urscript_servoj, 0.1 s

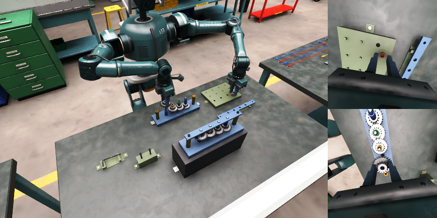R joints 106 28 -106 112 -79 78 -10, 388 -71 130, -1 -1 -100, 100 1 -1, 33. L joints 90 65 -104 98 -92 77 -58, 451 359 46, -1 1 -100, 100 -2 -1, 25. Torso joints 414. Base. Camera 1007 -358 779, -64 28 -72, 46 89 -6
servoj([1.8459, 0.4835, -1.8463, 1.9490, -1.3867, 1.3583, -0.1686]) # right
rq_move(178) # right
servoj([1.5792, 1.1344, -1.8173, 1.7175, -1.6077, 1.3465, -1.0058]) # left
rq_move(198) # left
set_torso([0.414])
set_base([0.000, 0.000, 0.0000])

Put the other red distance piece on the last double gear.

servoj([1.8304, 0.4803, -1.8513, 1.9447, -1.4031, 1.3518, -0.2232]) # right
rq_move(255) # right
servoj([1.5610, 1.1301, -1.8216, 1.7095, -1.6167, 1.3271, -1.0068]) # left
set_base([0.000, 0.000, -0.0002])
